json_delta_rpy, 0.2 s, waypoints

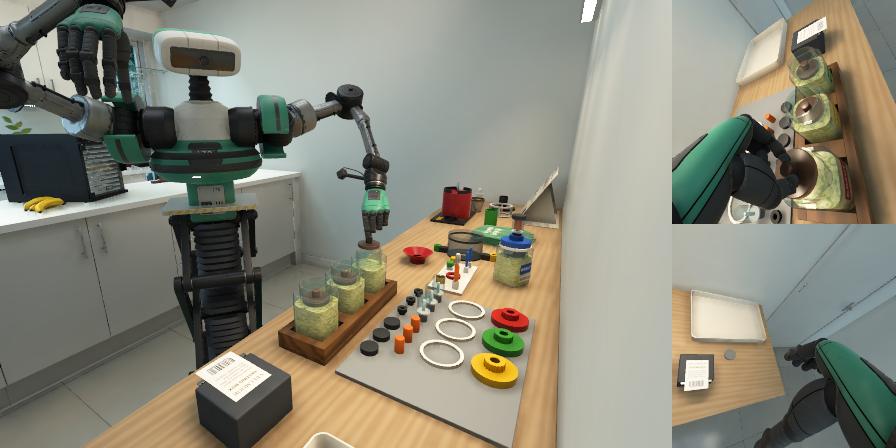R 499 -96 547, 0 0 -100, 100 0 0, 96, tips 15 -12 123, 21 106 124, 4 106 125, -13 107 122, -28 104 102. L 285 426 189, 0 1 -100, -91 42 0, 6, tips 15 -32 124, 16 -61 125, 6 -45 63, -10 -42 56, -22 -42 51. Base. Camera 1147 64 491, -92 28 -27, 29 96 -1

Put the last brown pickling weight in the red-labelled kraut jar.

{"right": {"position": {"x": 0.3, "y": 0.3, "z": -0.1}}, "left": {"position": {"x": 1.2, "y": 0.5, "z": -18.7}, "grip": 0.00, "thumb": {"thumb_x": 1.7, "thumb_y": -12.9, "thumb_z": -4.0}, "index": {"index_x": 1.7, "index_y": 12.0, "index_z": -3.9}, "middle": {"middle_x": 0.0, "middle_y": -0.1, "middle_z": 0.0}, "ring": {"ring_x": -0.5, "ring_y": 0.5, "ring_z": 0.7}, "little": {"little_x": 0.4, "little_y": 0.0, "little_z": -0.2}}}
